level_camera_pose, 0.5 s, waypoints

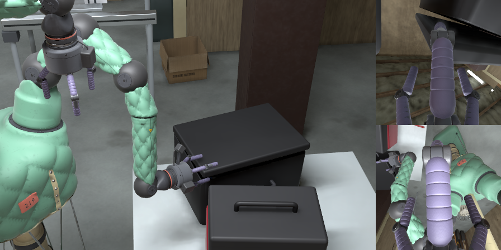R -258 639 902, 0 100 0, -63 0 -77, 102. L 65 1148 1229, 81 19 55, -50 71 50, 83. Camera 2167, 0 62 79, 100 0 0
R435660476500600500437500423102 L516787557581519555450571550083

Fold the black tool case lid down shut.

L515794555581517557447564556082
